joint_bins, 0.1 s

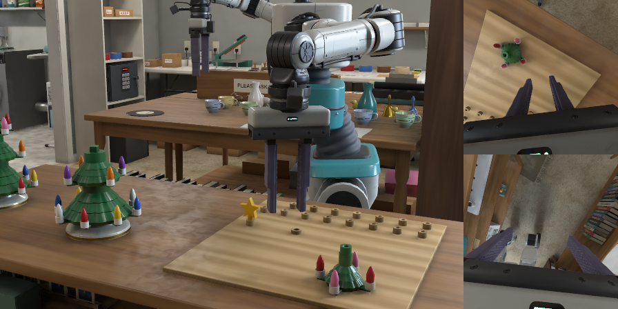R joints 114 44 -93 109 -69 97 -114, 403 -176 1031, 0 0 -100, 0 -100 0, 128. L joints 82 125 -90 72 -83 85 -125, 47 759 891, 0 0 -100, 95 32 0, 40. Torso joints 326. Base. Camera -23 1732 1203, 16 -96 -23, -99 -17 0

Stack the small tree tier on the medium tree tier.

128 128 128 128 128 128 128 255 131 130 122 115 130 125 115 80 128 128 128 128
